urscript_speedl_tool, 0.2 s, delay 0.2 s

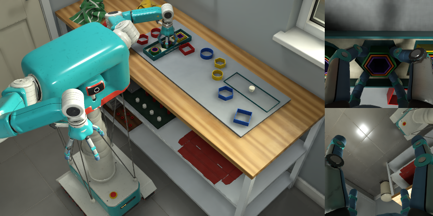R -285 1071 789, 0 100 0, 74 0 67, 126, tips 0 -73 123, 72 0 123, 0 72 123, -72 0 123. L 9 1418 1779, 1 100 0, 9 0 100, 51, tips 0 33 123, 32 0 123, 0 -32 123, -32 0 123. Base. Camera 1459, -1 75 67, 100 2 0

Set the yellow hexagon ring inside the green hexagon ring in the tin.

speedl(in_tool([0.000, 0.000, 0.000, 0.00, 0.00, 0.00]), a=5) # right
rq_move(0) # right
set_thumb([0.000, 0.000, 0.000]) # right
set_index([0.000, 0.000, 0.000]) # right
set_middle([0.000, 0.000, 0.000]) # right
set_ring([0.000, 0.000, 0.000]) # right
speedl(in_tool([-0.002, -0.002, -0.029, 0.00, 0.00, 0.00]), a=5) # left
rq_move(138) # left
set_thumb([0.000, 0.000, 0.000]) # left
set_index([0.005, 0.000, 0.000]) # left
set_middle([0.000, -0.009, 0.000]) # left
set_ring([-0.010, 0.000, 0.000]) # left
set_base([0.000, 0.000, 0.00])
